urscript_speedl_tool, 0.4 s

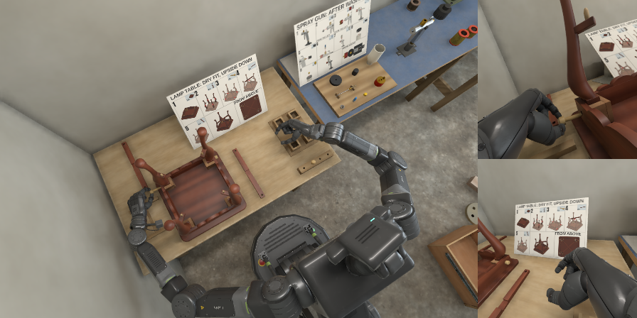R 181 1047 443, -65 71 -26, -47 -10 88, 20, tips 15 22 124, 15 71 125, 6 43 74, -10 40 66, -21 39 60. L -391 1134 215, 14 79 60, 43 50 -75, 4, tips 15 -33 124, 16 -59 125, 6 -45 63, -10 -43 56, -22 -42 51. Base. Camera 1181, 0 95 31, 100 0 0

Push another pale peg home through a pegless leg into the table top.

speedl(in_tool([0.000, 0.000, 0.000, 0.00, 0.00, 0.00]), a=5) # right
rq_move(201) # right
set_thumb([0.000, 0.000, 0.000]) # right
set_index([0.000, 0.000, 0.000]) # right
set_middle([0.000, 0.000, 0.000]) # right
set_ring([0.000, 0.000, 0.000]) # right
set_little([0.000, 0.000, 0.000]) # right
speedl(in_tool([0.013, -0.001, 0.008, 0.00, 0.00, 0.00]), a=5) # left
rq_move(255) # left
set_thumb([0.004, -0.001, 0.000]) # left
set_index([0.000, 0.000, 0.000]) # left
set_middle([0.000, 0.000, 0.000]) # left
set_ring([0.000, 0.000, 0.000]) # left
set_little([0.000, 0.000, 0.000]) # left
set_base([0.000, 0.000, 0.000])
